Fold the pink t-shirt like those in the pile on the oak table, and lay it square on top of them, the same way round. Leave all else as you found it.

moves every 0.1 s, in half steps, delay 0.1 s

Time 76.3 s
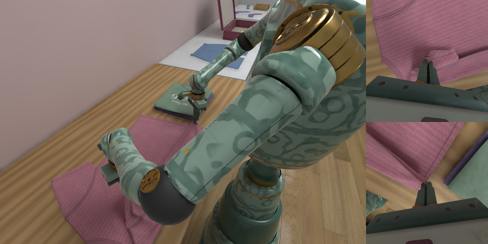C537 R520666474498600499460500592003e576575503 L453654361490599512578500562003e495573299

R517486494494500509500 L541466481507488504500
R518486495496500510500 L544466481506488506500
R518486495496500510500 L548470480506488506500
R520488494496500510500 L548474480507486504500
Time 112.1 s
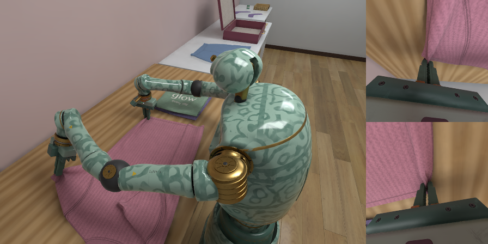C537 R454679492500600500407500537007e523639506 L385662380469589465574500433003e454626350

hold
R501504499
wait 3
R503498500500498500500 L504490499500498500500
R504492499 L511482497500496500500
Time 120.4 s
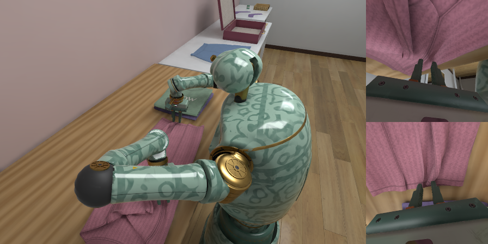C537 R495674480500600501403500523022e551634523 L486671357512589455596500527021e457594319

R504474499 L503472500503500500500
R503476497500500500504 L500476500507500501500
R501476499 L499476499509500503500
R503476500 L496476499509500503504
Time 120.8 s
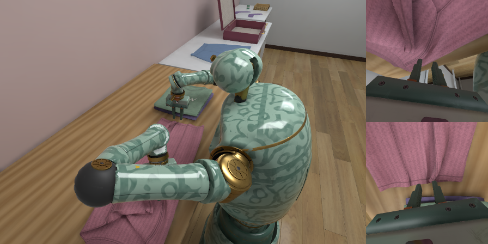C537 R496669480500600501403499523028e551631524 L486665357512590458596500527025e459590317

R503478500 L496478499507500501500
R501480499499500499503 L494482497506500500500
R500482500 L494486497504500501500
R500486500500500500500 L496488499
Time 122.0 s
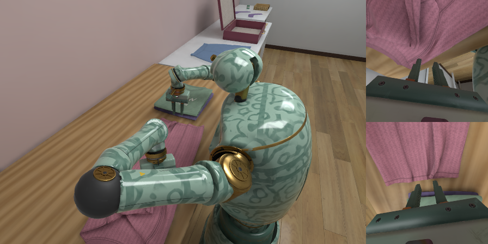C537 R496661480500600500403500523031e550625525 L484658357510593464596500527029e463587309

R504452499e513432496 L504452499501500501500e523438500
R501444499e511430494 L503444500e525432500
R500446500e510434493 L501446499e523436500
R500450500e510440493 L501452499e518442501
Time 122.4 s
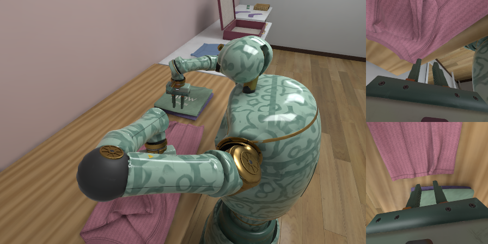C537 R497650480499600501403499523031e552610524 L484647357509593465596501527029e468573309

R501456499e510446493 L500456500e517448503
R500458500e510448493 L500456500e516448504
R500456500e510448493 L500456500e516448504
R501456499e510448493 L500456500e516446504
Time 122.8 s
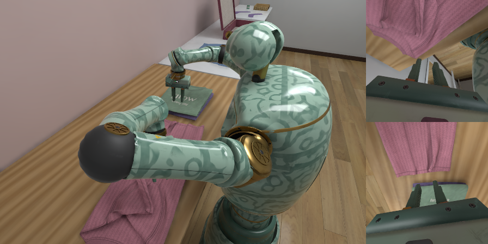C537 R496640480500600501403499523031e554598522 L484637357509593465596500527029e472561309

R501456499e508448491 L500456500500500500500e516446504
R500460500e507448493 L500458500e514448505
R499468501e507454493 L500468500e510456507
R499482501e506468494 L500482500e504468507
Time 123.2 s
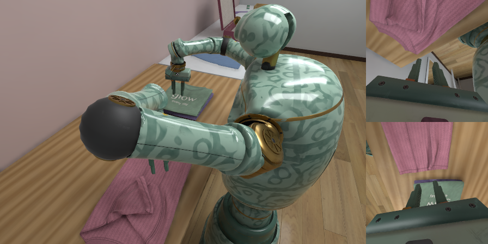C537 R496632480500600501403499523031e556586520 L484628357510593464596500527029e475549310

R500494500499500499500e503486497 Le504484507
Re501498501 L500498500500500500500
hold
L500496500500500500500
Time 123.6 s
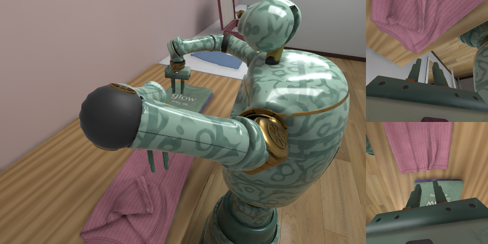C537 R496631480501600500403501523031e556582520 L484627357510593464596500527029e475545311

hold
B500499500
B500493500
B500484500
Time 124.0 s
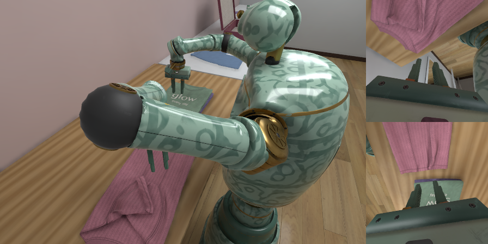C537 R496630480500600500403500523031e556582520 L484627357510593464596500527029e476545311

B500476500
B500468500
B500460500
B500453500
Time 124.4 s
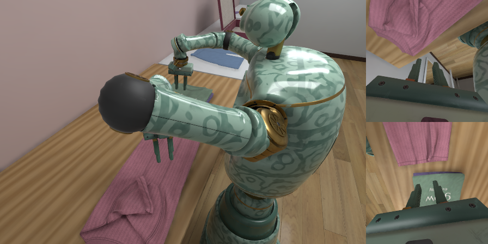C537 R501630491500600500403500523031e560582529 L488627368510593464596500527029e479545321

B500449500
B500446500
B500444500
B500444500
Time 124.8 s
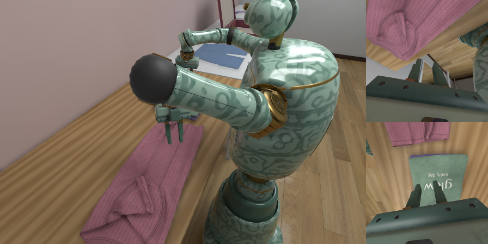C537 R509630513500600500403500523031e568582549 L497627389510593464596500527029e487545341

B500445500
B500448500
B500453500
L500500497 B500460500
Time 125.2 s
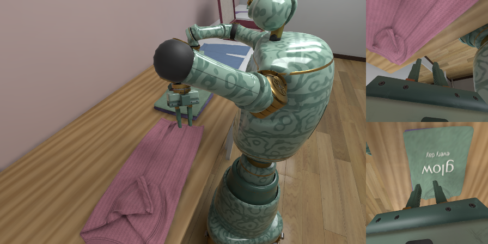C537 R517630535500600500403500523031e576582572 L505627411510593464596500527029e496545363

B500467501
B500474500
B500483500
hold
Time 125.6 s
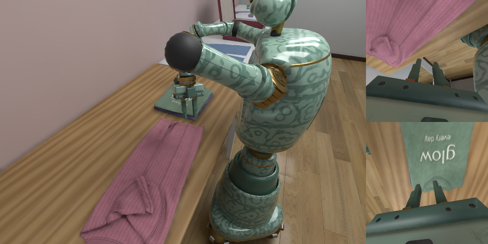C537 R522630547500600500403500523031e582582586 L510627424510593464596500527029e501545377

hold
hold
hold
hold
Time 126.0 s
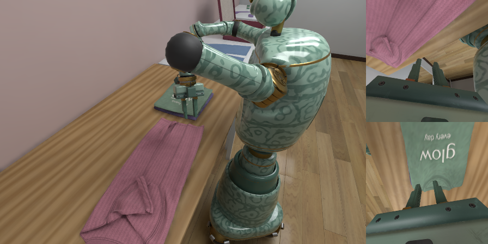C537 R522630547500600500403500523031e582582587 L510627424510593464596500527029e502545379

hold
hold
R490500490500508500500 L503502506501496501500
R479500482500516500500 L506504514504492504503
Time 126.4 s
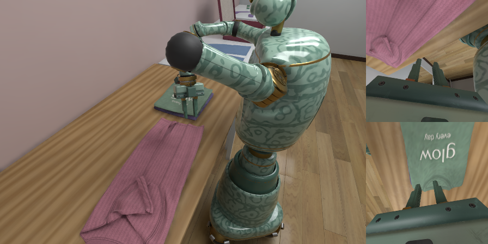C537 R522630547500600500403500524031e582582587 L510627424510593464596500528029e502545379

R470502474500522500500 L506506520507488504500
R463502467500528500503 L506510523509484506500
R456504460500534500500 L507514527511482508500
R453508454501536501500 L512518531511480508503
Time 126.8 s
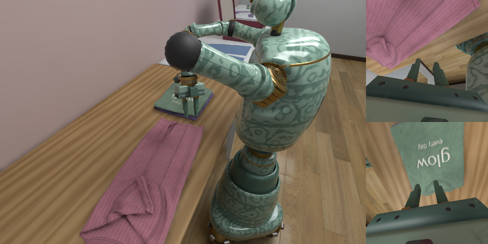C537 R515631541501600500409501541034e574581584 L511629429509595470593503537032e501545380

R451512453501538501500 L512520534513478507500
R454514453500538500503 L512522534514478508500
R456516451500538500500 L510526532513480510500
R456518451500538503500 L510528532513480510503
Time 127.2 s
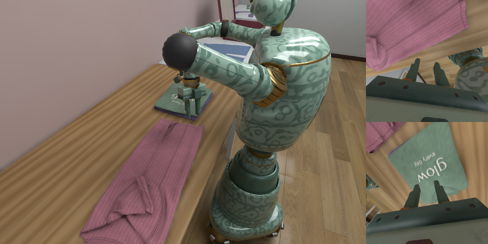C537 R504634531501600500424501565037e562580576 L513634436507598480585504552035e499547383

R457522450500538503500 L512530534514478508500
R460524450500540500504 L512530534513478507500
R461526448500540500500 L512532534513480507500
R461528448500538503500 L510534532513480510503
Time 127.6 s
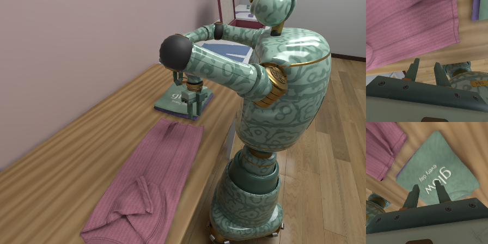C537 R495639520501600500447500585041e552580566 L516641444503599490576504565038e497549389

R464530448500538503500 L510536532513478510500
R465530447499538501503 L512536534513478510500
R467532445500538500500 L512536534513480510500
R470534445501538501500 L510538532514480508503
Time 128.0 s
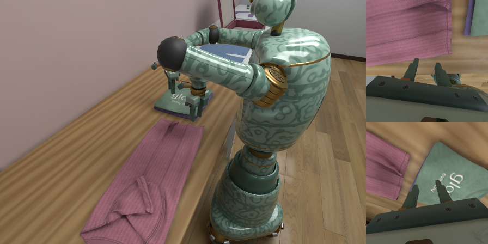C537 R487646508501600500473500596044e544582554 L518649451497600498564503577041e494553396

R472536445500538503500 L510540532513478510500
R472542445499538501500 L510542532511478511500
R474552444500538500500 L513546532510478513500
R474560444501538501503 L515550531507478513500
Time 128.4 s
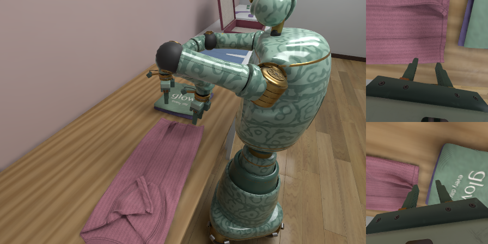C537 R480654496501600500502500600044e537586541 L520658458489599506550500586044e492559406

R478564448500534503500 L514548525507478513500
R482562455499530501500 L514544522506482511500e499560544
R485552463499526501500 L512538520504486510500e496568524
R488540472500520503500 L509528514504490507500e497560511
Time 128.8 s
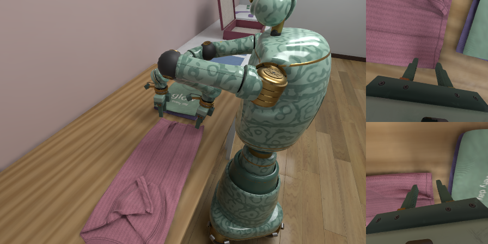C537 R476668486501600500527500596047e535595525 L523668464480598507537501593044e492570419

R494522486 L507516507504494504500e499536504
Le500512500
hold
R501498499500500500500
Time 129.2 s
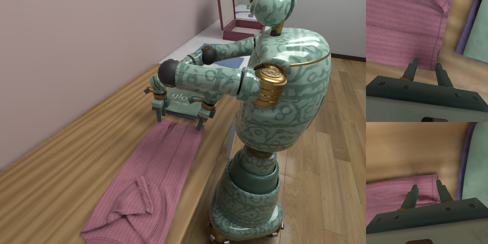C537 R474672483500600500533500594047e535598519 L524671465477597509533500594044e492578421

hold
hold
R500508500 L500508500499500501503e497518494
R500518497500500500504 L499518499499500501506e497530492
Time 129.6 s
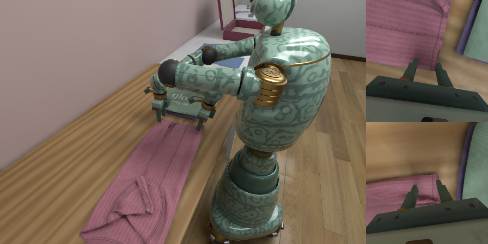C537 R474672483500600500533500594047e535598518 L524672465477597508533500594046e492578421

R499522496 L497522497e497534489
R499520496 L499520496e498532487
R499512499 L500512497
hold
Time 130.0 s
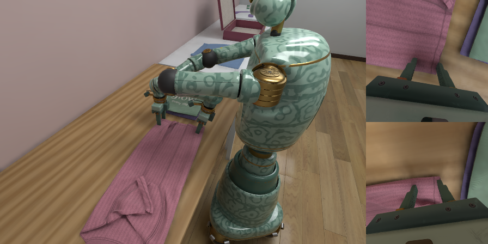C537 R474677482500600500533500594051e535601515 L524676465477597508533500594050e491585418

hold
hold
L500500500500500500497
R503500500 L501502501500500500496
R503504500 L501504501
